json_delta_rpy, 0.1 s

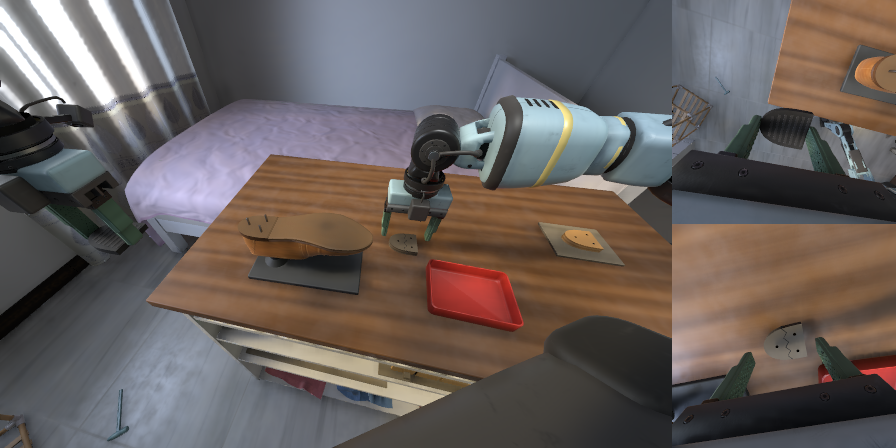R 496 -282 45, 0 0 -100, -46 -89 0, 85. L 531 220 175, 0 -2 -100, -46 -89 2, 62. Base. Head -18 45. Camera 215 -25 417, 67 -22 -71, -31 -95 0

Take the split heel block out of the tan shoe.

{"right": {"position": {"x": -1.0, "y": 0.3, "z": 23.5}}, "left": {"grip": 0.47}}
